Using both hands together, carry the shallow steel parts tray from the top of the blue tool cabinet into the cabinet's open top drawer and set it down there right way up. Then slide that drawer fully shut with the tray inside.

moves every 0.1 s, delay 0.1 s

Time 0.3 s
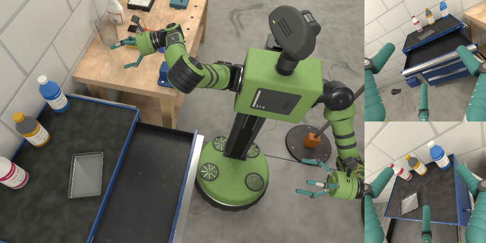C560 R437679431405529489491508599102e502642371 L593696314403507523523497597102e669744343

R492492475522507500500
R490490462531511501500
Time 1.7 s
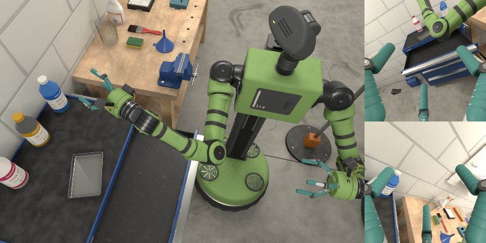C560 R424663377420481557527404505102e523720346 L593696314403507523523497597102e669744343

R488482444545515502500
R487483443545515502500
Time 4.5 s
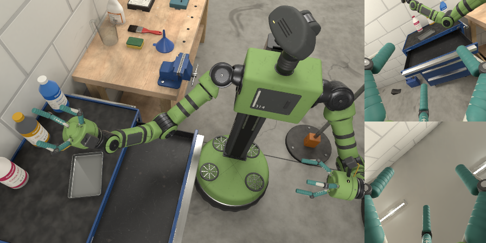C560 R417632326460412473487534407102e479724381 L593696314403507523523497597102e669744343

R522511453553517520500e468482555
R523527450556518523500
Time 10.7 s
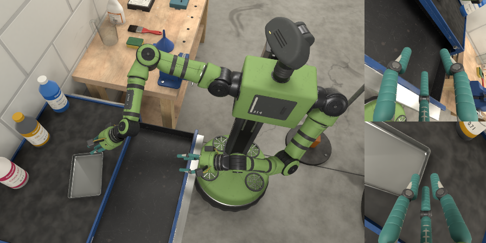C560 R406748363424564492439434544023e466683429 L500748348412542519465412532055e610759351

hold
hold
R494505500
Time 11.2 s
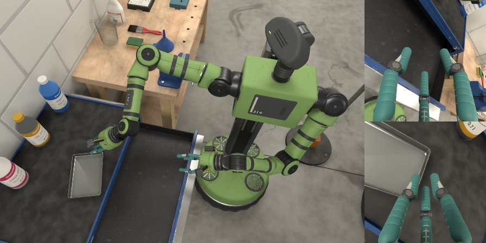C560 R405749363424564492439434544023e466684429 L501748348411542519465412532055e610759351

R486522499500500499492
R490522500
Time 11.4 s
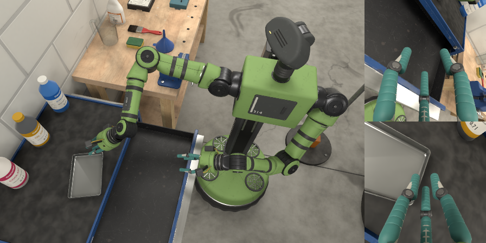C560 R402753363424565492439434544021e465687428 L500748348411543519465412532055e610759351

R495518500500500500500
R498511500
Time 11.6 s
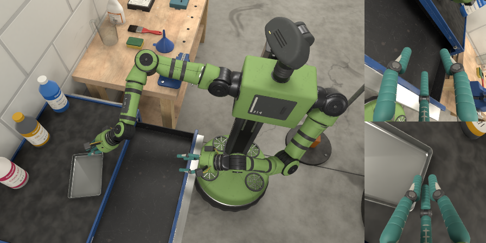C560 R401756363424565492439434544014e464690428 L500748348412543519465412532055e610759351

hold
R500502500
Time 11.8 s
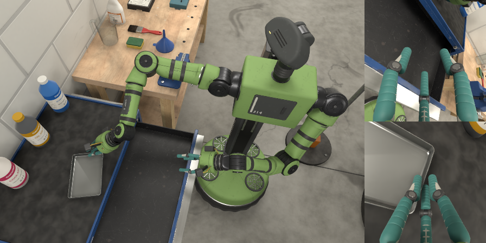C560 R401757362424565492439434544015e464691427 L500748348411543519465412532055e610759351

R500501500500500500486
hold
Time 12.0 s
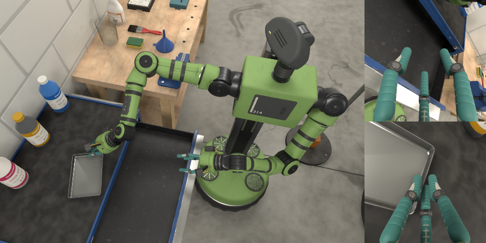C560 R401757362424564492439434544013e464691427 L500748348412543519465412532055e610759351

hold
hold
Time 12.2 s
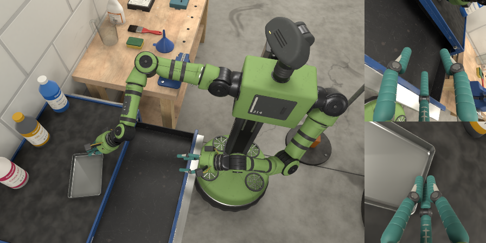C560 R401757362424564492439434544008e464691427 L500748348412543519465412532055e610759351

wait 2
R500500501498500498500 L498501500
R500500501495500496500 L497502500
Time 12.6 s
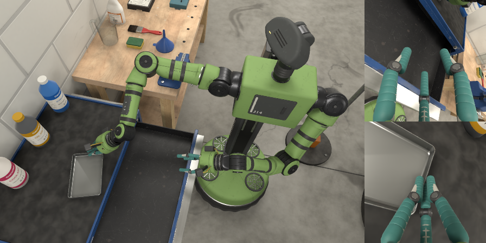C560 R401757362424564492439434544007e464691427 L500748348411542519465412532055e610759351

R499499502493500494500 L496502500
R500498503492500493500 L496502501e500497496
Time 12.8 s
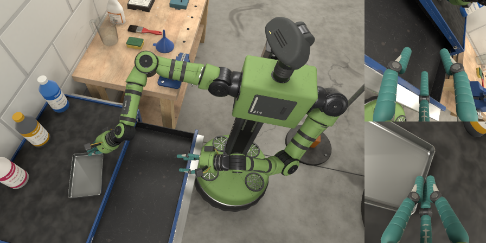C560 R401757363425565490438436545007e465689428 L500749348411542519465412532055e610758351

R503499507494499494500 L495503501e501495493
R508500511496497495500 L494504501e502494491
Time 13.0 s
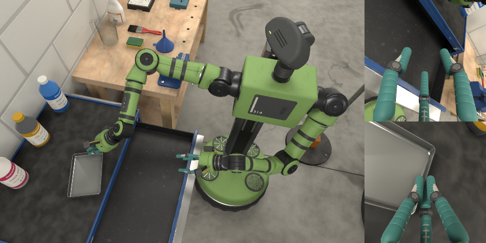C560 R401757363427568487436440548007e465686429 L499749348411542519465412532055e610758350

R514501513497494497500 L494504501
R518501515499491498500 L494503501
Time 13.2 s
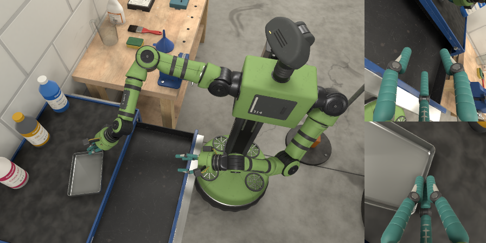C560 R402757365429568484434442548007e467682430 L498750348412543519465412532055e610757349

R522502515499489498500 L494503501
R524502515500488498500 L494503501
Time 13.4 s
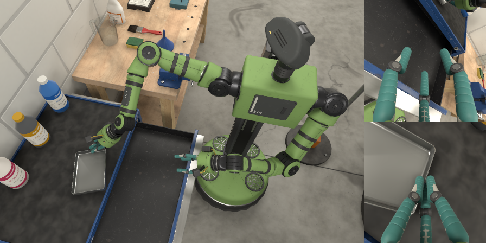C560 R405757367430568480431443545007e469677432 L497750349411542519465412532055e610756349

R526502514500487498500 L494503501
R527502514501487499500 L494503501
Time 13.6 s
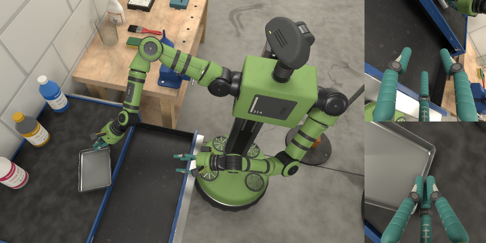C560 R409757369431568475428443540007e471674435 L496751349412543519465412532055e609756349

R527502513502487500500 L494503501
R527502512502487501500 L494503501e499497496
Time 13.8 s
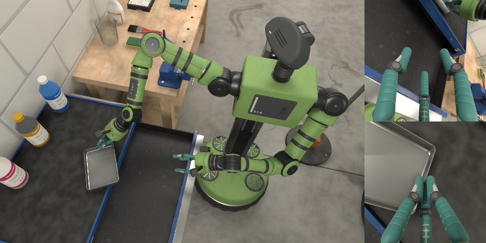C560 R413757372433568470426442534007e473671438 L495751349412542519465412532055e608756350

R526500512503487502500 L494503501e500495493
R527498511503487504500 L494504501e501494492
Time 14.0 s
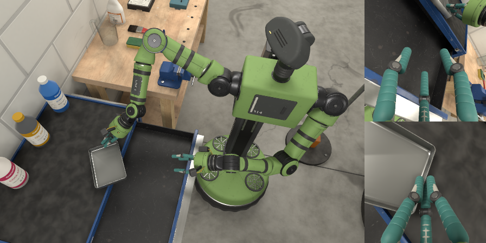C560 R417757374435568466424442529007e475669440 L494751349411542519465412532055e608755349

R528498511504486505500 L494504501
R530498511503484506500 L494504501
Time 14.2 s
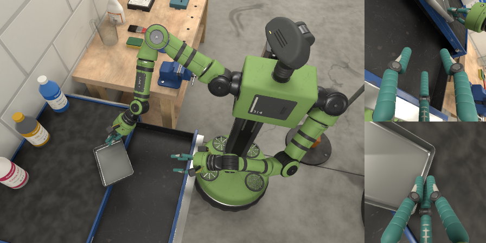C560 R422756376437568463423440522007e477668443 L494752349411542519465412532055e608754348

R533498512503483506500 L493504501
R536500512502482505500 L493504502
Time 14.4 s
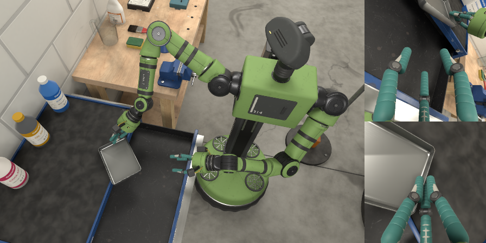C560 R427755377438566458423437515007e479667448 L493753349411542519465412532055e607754348

R536501511502482504500 L492503502499500500500e496497499
R534502510502483502500 L493503501e497495496
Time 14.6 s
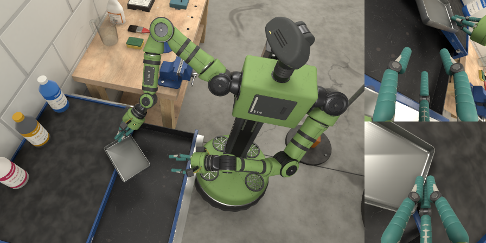C560 R432755379440564453425435507007e482667453 L492753350412542519465412532055e607754348

R528503508502486500500 L494503500e499494494
R522503506502489499500 L495502500e500494493
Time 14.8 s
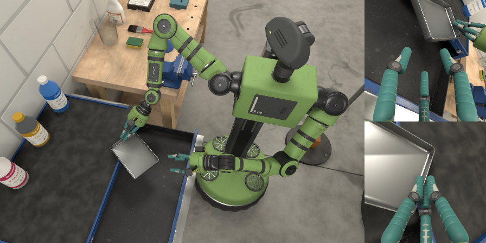C560 R438755381443563447426433500007e485667457 L490754350411543519465412533055e606753347

R513503504 L497502500e501496495
hold
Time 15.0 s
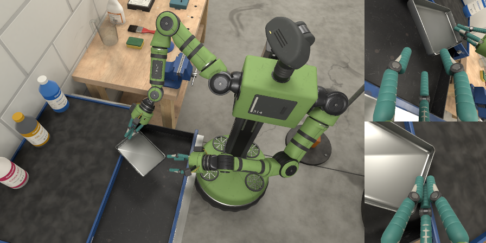C560 R441755382446563444426433495007e487667459 L490754350411543519465412533055e606752346

hold
hold
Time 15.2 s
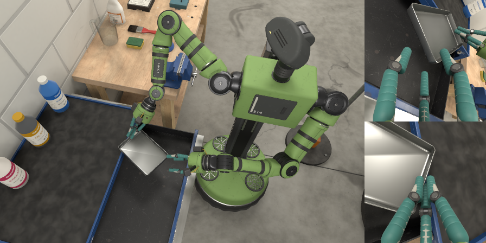C560 R442755382447563444426433494007e488667459 L490754350411543519465412533055e606752346

hold
Le502496494
Le505488484
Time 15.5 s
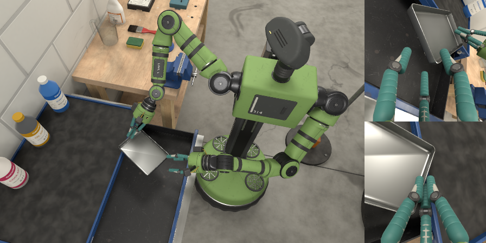C560 R442755382447564444426433494007e488667459 L490754350411543519465412533055e606751346

Le507479474
Le508472469
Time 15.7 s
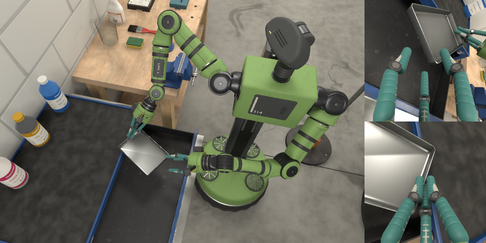C560 R442755382447564444426433494007e488667459 L489754350411543519465412533055e607749342

Le507468469
Le506465471
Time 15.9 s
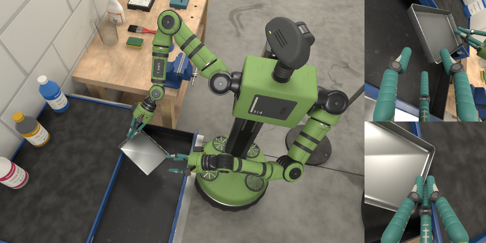C560 R442755382447564444426433494007e488667459 L489754350411543519465412533055e608744337

Le503464475
L495503500500501501500e498471484
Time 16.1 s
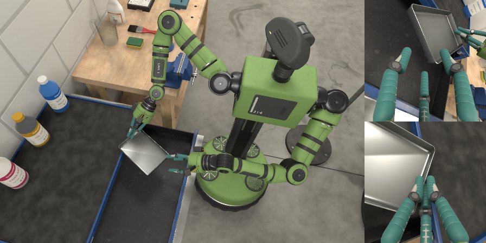C560 R442755382447564444426433494007e488667459 L489754350411543519465412533055e609741335

L488506501e491482495
L481510503e483491505
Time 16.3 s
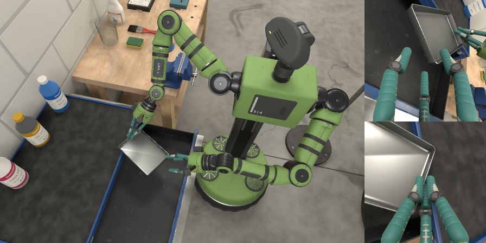C560 R443755382447564444426433494007e488667459 L489755350411542519465412533055e608734331

L476512504499501501500e477497512
L475513504
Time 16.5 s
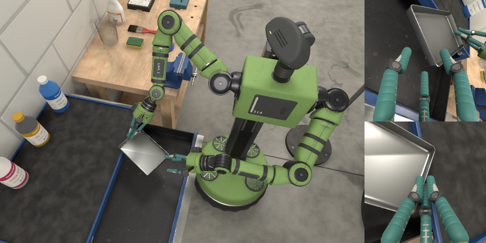C560 R443755382447564444426433494007e488667459 L486756351411542519466412533055e605733332

L476512504
L480510504
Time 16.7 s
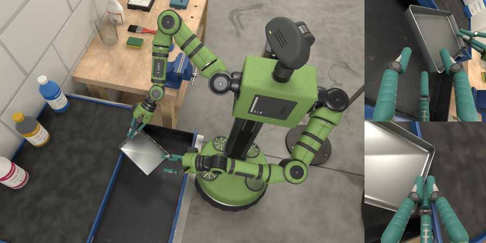C560 R443755382447564444426433494007e488667459 L482758351411541520467412534055e601733335

L484507503
L490504502500500500500
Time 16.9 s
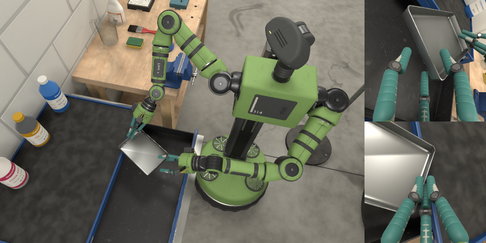C560 R443755382447564444426433494007e488667459 L478760352411541520467412534055e598733337

hold
L498501500
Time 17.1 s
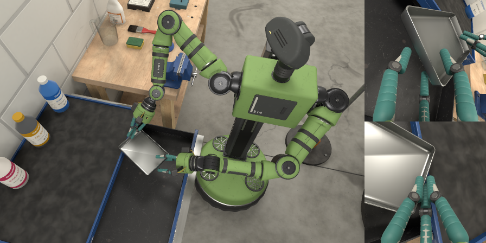C560 R443755382447564444426433494007e488667459 L477760352411541520467412534055e597733338

L499501500500500500489
hold
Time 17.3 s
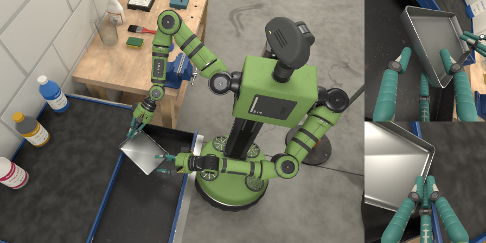C560 R443755382447564444426433494007e488667459 L477761352411541520467412534055e597733338

hold
hold
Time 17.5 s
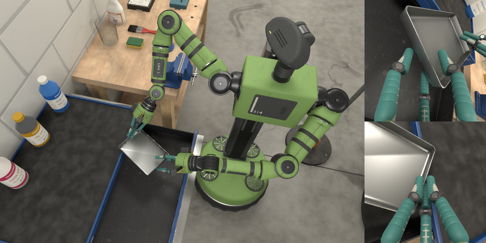C560 R443755382447564444426433494007e488667459 L477761352411541520467412534044e597733338

L499500500500500500460
L500500499500500500460
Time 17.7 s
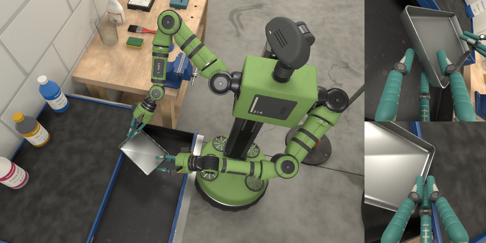C560 R443755382447564444426433494007e488667459 L477761352411541520467412534041e597733338

L499499501500500500466
L499499501
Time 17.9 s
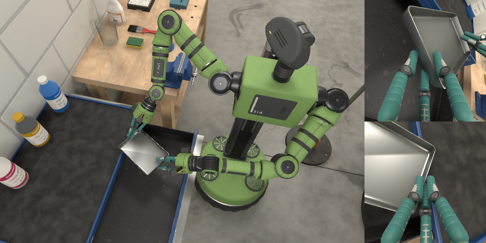C560 R443755382447564444426433494007e488667459 L477761352411542519466412534030e597733338

hold
hold
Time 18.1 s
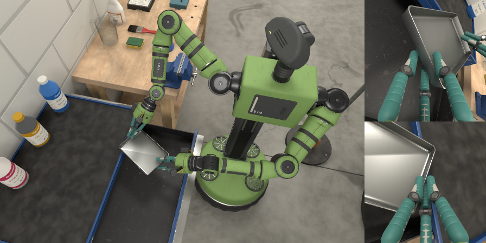C560 R443755382447564444426433494007e488667459 L477761352411542519466412534029e597733338

R501495498500500499500 L501494499
R504489496 L503489495500500500500
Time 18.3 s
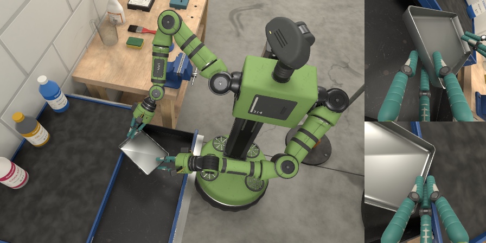C560 R443755382447564444426434494007e488667459 L477761352411542519466412534029e597733338

R508485490 L507485490
R512486485500500499500e502488492 L512485485499500500500
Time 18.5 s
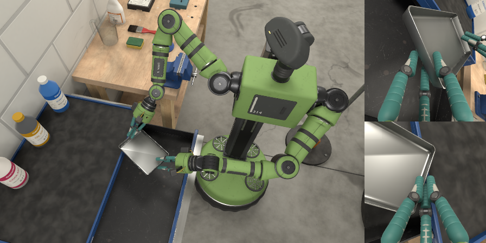C560 R443753382448564444425434494007e489664458 L477758351412543519465413534029e598732337

R516492480499500498500e496494490 L517489480499500498500
R518499478498499496500 L519494478499499497500
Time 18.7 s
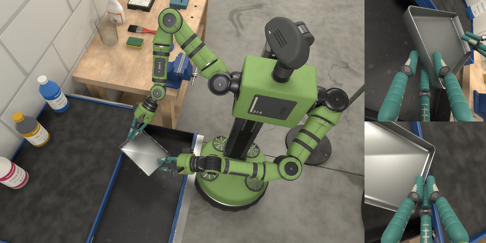C560 R446751379448564444425434495007e489663457 L480756348412544519464413535029e600731334

R516510479498499493500 L518501480498499494500
R514520483497499491500 L515507484498499492500
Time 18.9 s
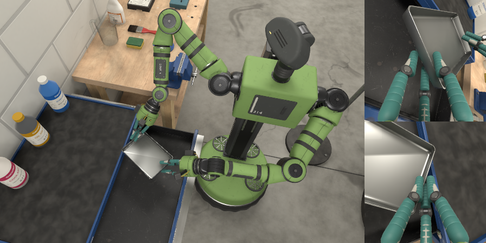C560 R449752375450565443423436495007e487663455 L483756345413546518462415535029e603729332

R510528489497499489500 L511513490497499490500
R507532495497499489500 L507516496497499490500
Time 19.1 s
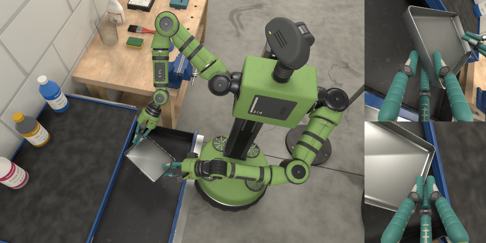C560 R450754373452566442421439495007e485665454 L485757343415550517458417536029e603729331

R505534499497499489500 L505518500497499490500
R504534501497499489500 L503518503497500490500
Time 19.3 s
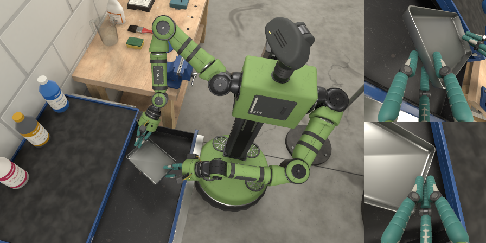C560 R451761372458569441416445496007e481671454 L486760342419557515452421538029e602727331

R504534502497499489500 L503518504497500490500
R504534503497499489500 L502518505498499491500
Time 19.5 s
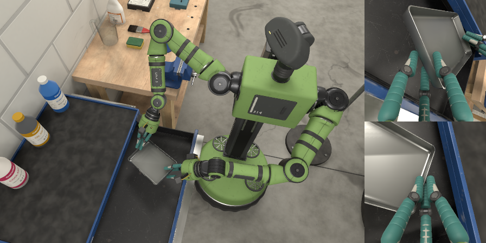C560 R452767373462570439413450497007e479675454 L487763343423562514447425539029e601726332

R504533504497499489500 L502518505498499491500
R504532504497499490500 L501518506498499492500
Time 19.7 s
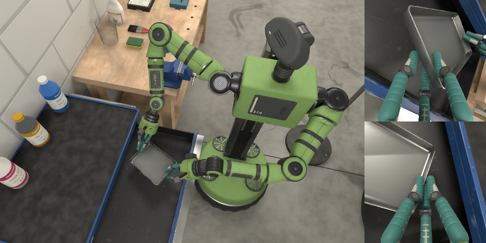C560 R452772373467571438411455497007e478679455 L487767343426566513443429540029e599725333

R504528503497500491500 L501515505498500493500
R504525503498500492500 L500513504498500494500
